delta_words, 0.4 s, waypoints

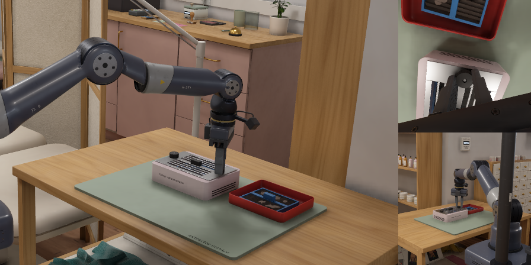R 92 608 1632, 1 100 0, -21 0 -98, 25. Camera 688, 2 30 95, 100 -6 0

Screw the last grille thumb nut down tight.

R left 1 down 1 away 1 tipaway 1 cw 53 tipleft 1 close 25
